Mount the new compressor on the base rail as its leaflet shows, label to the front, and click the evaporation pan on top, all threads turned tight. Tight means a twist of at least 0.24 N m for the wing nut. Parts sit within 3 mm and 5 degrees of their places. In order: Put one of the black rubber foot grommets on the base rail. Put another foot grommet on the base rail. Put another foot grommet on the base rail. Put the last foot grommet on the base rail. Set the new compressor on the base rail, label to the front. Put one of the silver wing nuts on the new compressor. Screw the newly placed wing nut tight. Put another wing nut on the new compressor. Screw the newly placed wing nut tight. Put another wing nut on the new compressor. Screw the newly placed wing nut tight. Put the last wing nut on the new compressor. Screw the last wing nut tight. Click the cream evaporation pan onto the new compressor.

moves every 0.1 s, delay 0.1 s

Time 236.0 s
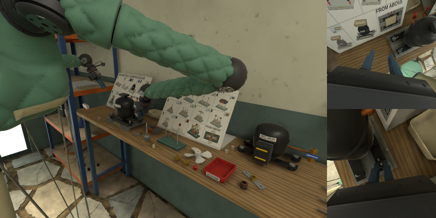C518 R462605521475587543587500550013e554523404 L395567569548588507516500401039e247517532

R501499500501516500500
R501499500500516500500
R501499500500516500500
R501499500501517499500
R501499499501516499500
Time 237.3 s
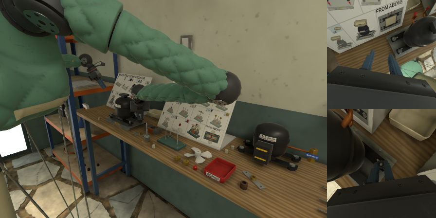C518 R463604521493587550599500514015e550532402 L396567569548588507516500401039e247517532

hold
hold
R499499499500502499521
hold
hold
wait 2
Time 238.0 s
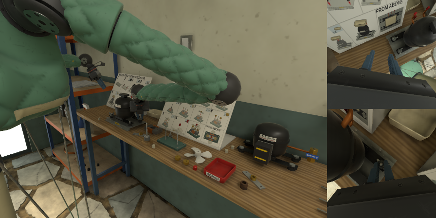C518 R462604521493587550599500513020e550532403 L396567569548588507516500401039e247517532

hold
hold
hold
R501494498
R501485498
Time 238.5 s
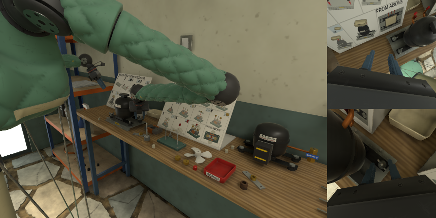C518 R462604521494587550599500512036e550533403 L395567569548588507516500401039e247517532

R501480498500499500500
R501481498500498499500
R505484496500494496500
R510487492499488492500
R514488488499482489500e511473501
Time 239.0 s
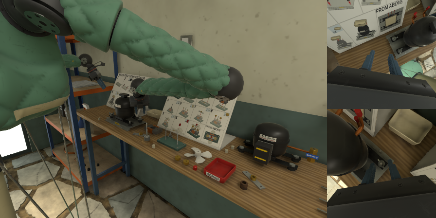C518 R464595519495587548597493522036e553526402 L395567569548588507516500401039e247517532

R518488486499479486500
R519488485498477486500
R519488484497476485500
R519488485497476486500
R518489485497476487500e509472496
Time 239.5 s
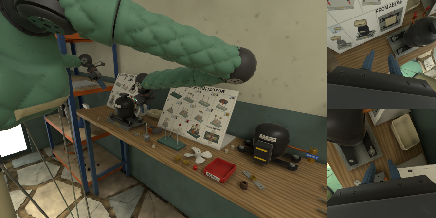C518 R475589512499590544574471561036e560510399 L395567569548588507516500401039e247517532

R518490484497476487500e508472496
R519492483497476486500e507475494
R519493482496476487500e506477493
R519494482496476487500e506478492
R518496482496475488500
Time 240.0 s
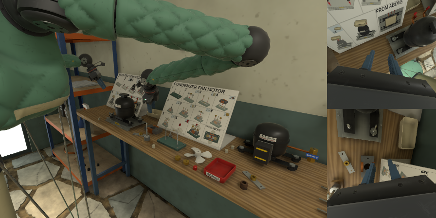C518 R485585503503592539530462588036e564496393 L395567569548588507516500401039e247517532

R518498482495475488500
R518499482495475488500
R517501482495475489500
R517503482495475490503e503484493
R516504481495474490500
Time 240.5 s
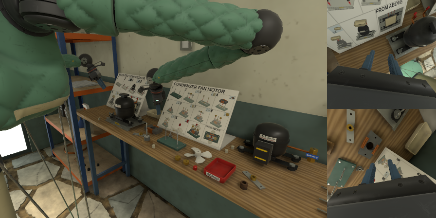C518 R494586494506594532477470592039e566487386 L396567569548588507516500401039e247517532

R516505481495475490500
R516507480495475490500
R515508480494475491500
R514509480494475491500e501490497
R514511480494474492500e501490497
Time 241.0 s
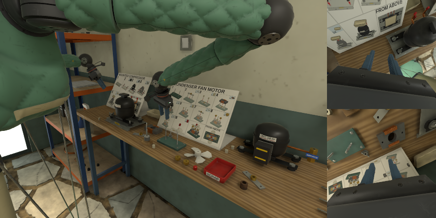C518 R503591483509596526432487572039e567481379 L396567568548588508516500401039e247517532

R513511481494474493500e501491497
R511509483495478494500e500498496
R509507486496484495500e500507492
R505505491498490497500e499509496
R501501496e500504500
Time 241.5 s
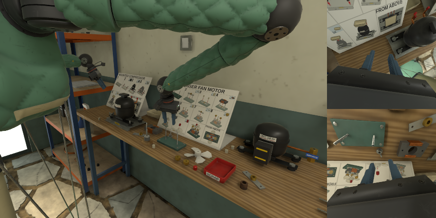C518 R508596475510597522410499543039e567481374 L396567568548588507516500401039e247517532

hold
hold
hold
hold
R500506499
R501514500
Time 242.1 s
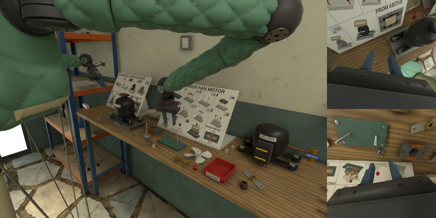C518 R508596475510597522409499542039e567482374 L396567569548588507516500401039e247517532

R501517501
R500517501
R500517500
R500516500
R500514499
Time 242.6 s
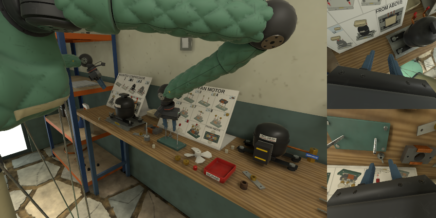C518 R509606476510597522409500542039e567487377 L396567569548588507516500401039e247517532

R500513499
R500512500
R499511499
R500506499
hold
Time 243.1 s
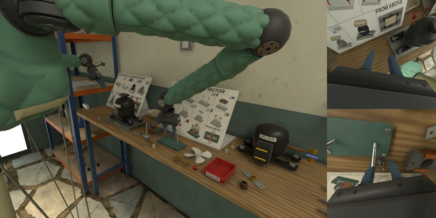C518 R509613476510597522409499542039e566490380 L396567569548588507516500401039e247517532

hold
R499499499500500500461
hold
R500499499
hold
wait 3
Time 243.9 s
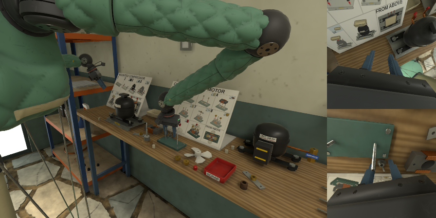C518 R509614476510597522409499542033e566490380 L396567569548588507516500401039e247517532

hold
hold
hold
R499497499
R499491499e501493505
R500484499e501490503
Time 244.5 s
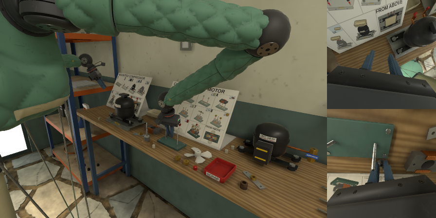C518 R509613476510597522409499542013e566489380 L396567569548588507516500401039e247517532

R500478499
R498475497
R498472497
R499473496
R499477497
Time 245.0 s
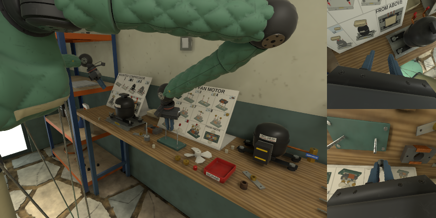C518 R509600475510597522409499543013e567483374 L396567568548588507516500401039e247517532

R498483498
R500491499
R500497499
hold
hold
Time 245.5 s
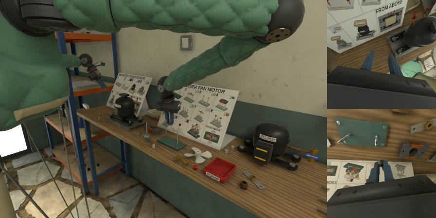C518 R509595475510597522409499542013e567482372 L396567569548588507516500401039e247517532

R490499503500498500500
R479499508500495500500
R468499514500491499500e498502540
R460499518500488499500e497501548
R455499520500486500500e494504551
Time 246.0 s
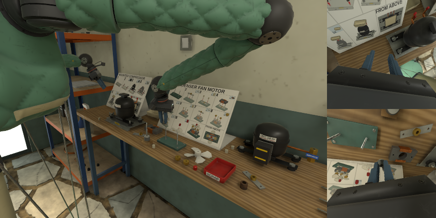C518 R496595481508597523405500531013e567482386 L396567568548588508516500401039e247517532

R452499520500484501500e492505551
R451499520500482500500e489506554
R452500520500482500500e486504556
R451500520501482501500e483503556
R452500520501483501500
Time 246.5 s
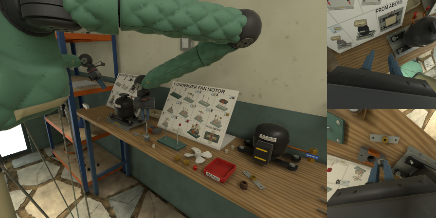C518 R469596493500597524400500499013e561485414 L396567569548588507516500401039e247517532

R455501519500485500500
R460500517500488500500
R470500512500492500500
R479500507500494501500
R490499502
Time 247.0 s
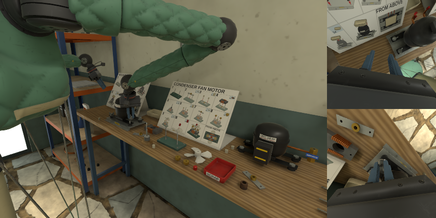C518 R450596502495597523402500478013e552487434 L395567569548588507516500401039e247517532

hold
R501499498501500500500
hold
R500499499
R499499500
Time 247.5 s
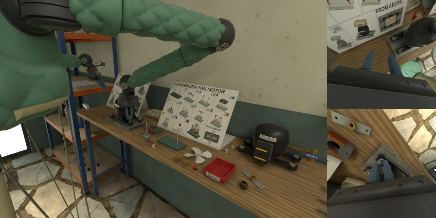C518 R449596502494597524403500478013e552487435 L395567569548588507516500401039e247517532

R499502505
R498506510
R498509510
R499509506
R500509502
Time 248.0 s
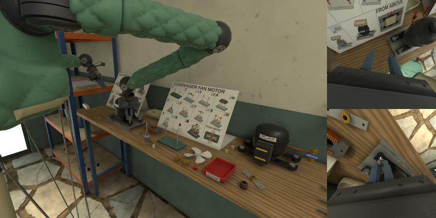C518 R448600506494597523403500478013e550490438 L395567569548588507516500401039e247517532

R500508500
R500508499
R500507498
hold
R500501499
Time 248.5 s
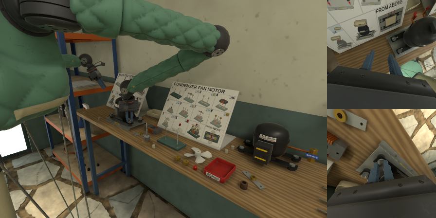C518 R449604506494597524403500478013e549492438 L395567569548588507516500401039e247517532

hold
hold
R500501499500507500500e496504505
R500501499500515500500
R500501499500518500500
R500501499500517500500
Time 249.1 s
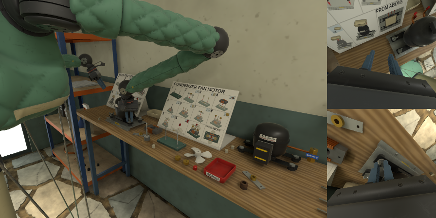C518 R449604506499597524400500495013e548495439 L395567569548588507516500401039e247517532

R499500499500517500500
R499500499500517501500
R499500499500517501500
R499500499500516501521
R499500499500511501500
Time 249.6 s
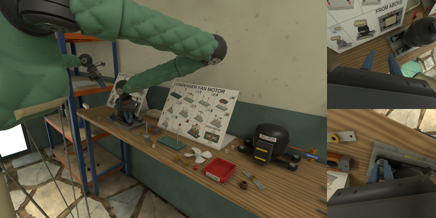C518 R449604506507597523403500526013e547502439 L396567569548588507516500401039e247517532

hold
hold
R501499498501500500500
R502498498505499499500
R502497499509499497500
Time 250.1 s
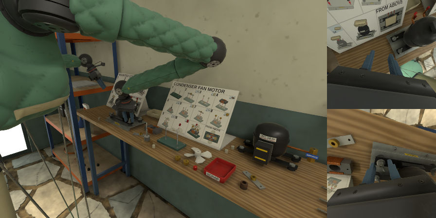C518 R449605506508596526404500529034e547503437 L395567569548588507516500401039e247517532

R502496499512499496500
R502496499514499496500
R502497498513499497500
R502497499510499497500
R501497499506499498500
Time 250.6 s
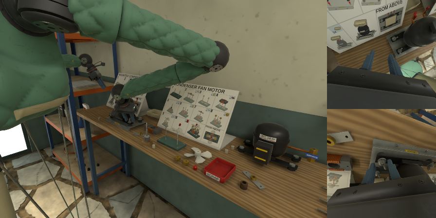C518 R450603507513588546404500527034e548508433 L395567569548588508516500401039e247517532

hold
hold
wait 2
R501499499
hold
R501499498
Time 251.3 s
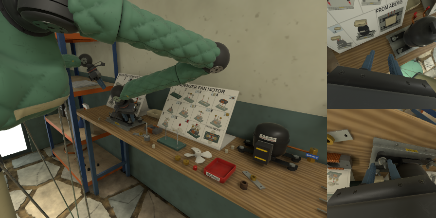C518 R450603507513587548404500527034e549508432 L395567569548588507516500401039e247517532

R501499498
hold
hold
R501499504
R503499509
R507499511e499493506
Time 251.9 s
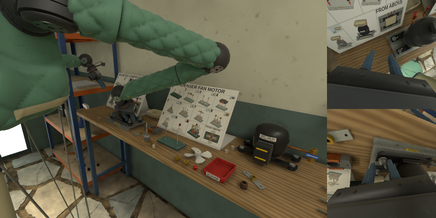C518 R450603508513587548404500527034e548508433 L395567569548588507516500401039e247517532

R510499510
R514498505
R517498498
R515499492
R512499486
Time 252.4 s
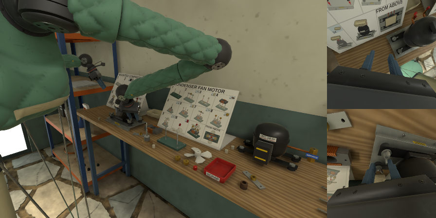C518 R457603511513587548404500527035e551504429 L395567569548588507516500401039e247517532

R505500483
R500500482
R496500482
R493500482
R489499487
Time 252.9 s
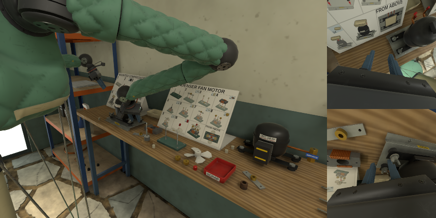C518 R458603503513587548404500527034e553506424 L395567569548588507516500401039e247517532

R485499493500500500500
R483499500
R484499506
R489499511
R496498515
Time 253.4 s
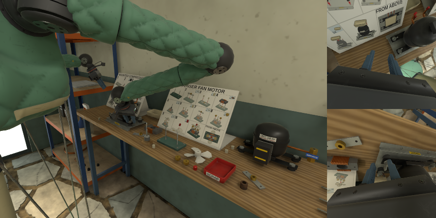C518 R450603502514587548404500527034e549509430 L396567569548588507516500401039e247517532

R502498516
R506499516e497494509
R509499514e499493506
R513499510e502493500
R516499503
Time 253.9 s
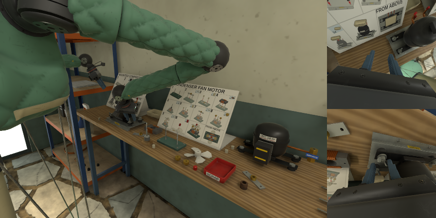C518 R452603511513587548404500527034e549506433 L396567569548588507516500401039e247517532

R516498496
R513499490
R509499485
R503500482
R499500482
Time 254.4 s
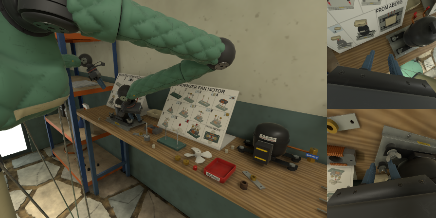C518 R459603508513587548404500527034e553505426 L395567569548588507516500401039e247517532

R495500481
R492500482
R488499490
R484499496
R483499503
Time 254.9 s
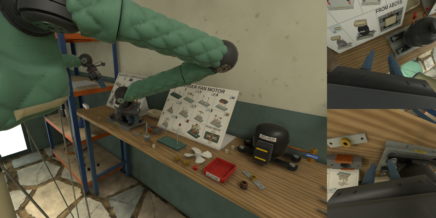C518 R454603501514587548404500527033e552508426 L396567568548588508516500401039e247517532

R485499508
R491499512
R498499515
R504499517e497493510
R508499516
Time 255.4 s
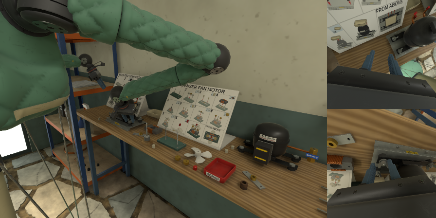C518 R450604506513587548404500527034e548508433 L395567569548588507516500401039e247517532

R511499512
R514499507
R516498501
R515498494
R512498488
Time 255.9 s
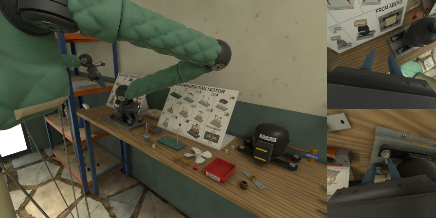C518 R456604511513587548404500527035e551505429 L395567569548588507516500401039e247517532

R508499484
R501500482
R497500482
R493500482
R490500485
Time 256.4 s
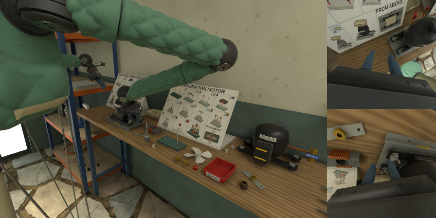C518 R458604503513587548404500527034e553506424 L396567569548588507516500401039e247517532

R486499491
R484499498
R484499505
R487499510
R493499514
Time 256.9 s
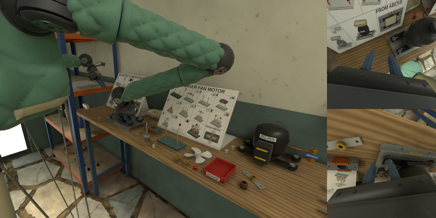C518 R451604502514587548404500528034e549509430 L396567569548588507516500401039e247517532

R501498515
R506498516e498493509
R508499515
R511499510
R515498505
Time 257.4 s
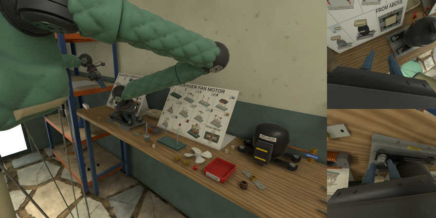C518 R452604511513587548404500527034e549507433 L396567569548588507516500401039e247517532

R517498498
R516499492
R511499487
R504499483
R499500482
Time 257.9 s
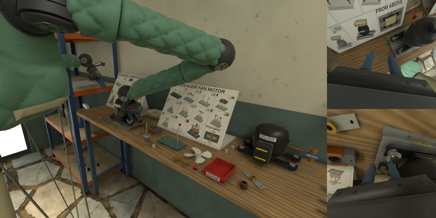C518 R458604508513587548404500527034e553505426 L395567569548588508516500401039e247517532

R497500483
R492500483
R488499486
R485499493
R483499500
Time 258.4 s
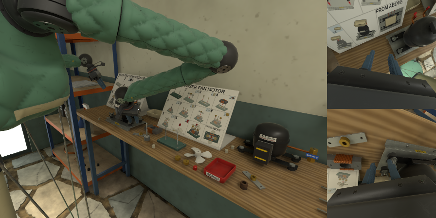C518 R455604500514587548404500527034e552508425 L396567568548588507516500401039e247517532

R486499508
R489499512e491499519
R495499512
R501499509
R503499504
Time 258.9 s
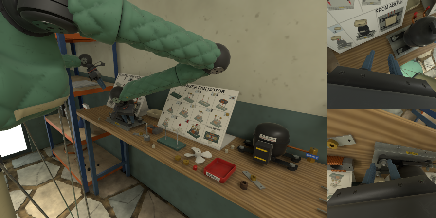C518 R449604505513587548404500527034e549509432 L395567569548588507516500401039e247517532

R502498501
hold
hold
hold
R500499496
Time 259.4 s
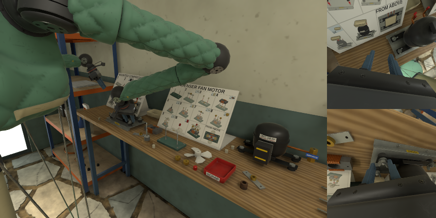C518 R450604506513587548404500527034e549509432 L396567569548588507516500401039e247517532

R499499493
R499499494500495500500
R500499498500489500500
R500499501500485500500
R499500502500484500500
